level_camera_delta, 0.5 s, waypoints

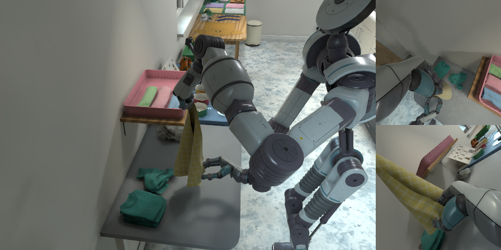R 59 959 1057, -96 14 -24, -24 -2 97, 32, tips 22 32 153, 29 84 154, 5 85 154. L -7 617 1091, 9 86 49, 68 -42 61, 0, tips 21 -51 154, 30 -63 155, 5 -62 154. Base. Camera 1892, -1 56 83, 100 1 0

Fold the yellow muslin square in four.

R500500499500500500501t500500500m500499500 L500500501t501487496i499510497m500502499 B500500500
